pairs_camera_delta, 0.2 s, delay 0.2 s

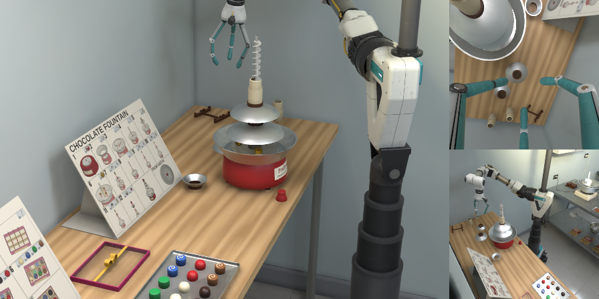R 12 -300 2412, -11 87 48, -80 -37 48, 70, tips 0 -41 199, 36 21 200, -36 21 199. Base. Camera 1078, 0 -91 -42

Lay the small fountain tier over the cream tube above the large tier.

position x=-9 y=+113 z=+93 rotation rx=-2.7 ry=+20.1 rz=+0.7 grip=+1 thumb thumb_x=+0 thumb_y=+0 thumb_z=+0 index index_x=+0 index_y=+0 index_z=+0 middle middle_x=+0 middle_y=+0 middle_z=+0 | base forward=+0 left=+0 turn_left=+0.0
